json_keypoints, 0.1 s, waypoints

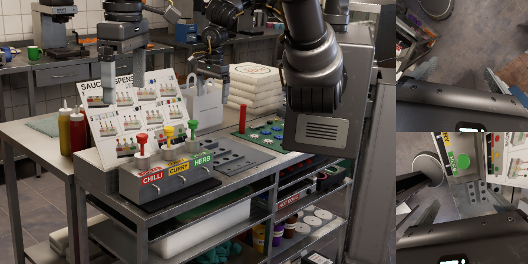R 435 -286 297, 0 0 -100, 87 -49 0, 110. L 387 501 523, 0 0 -100, 0 100 0, 110. Base. Camera 23 1252 746, 27 -90 -34, -95 -30 3
{"right": {"points": [435.3, -285.5, 417.3, 378.5, -253.6, 297.4, 491.8, -317.5, 297.3]}, "left": {"points": [386.6, 501.0, 643.0, 386.6, 566.0, 523.0, 386.6, 436.0, 523.0]}, "base": [0.0, 0.0, 0.000]}

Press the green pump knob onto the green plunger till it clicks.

{"done": true}
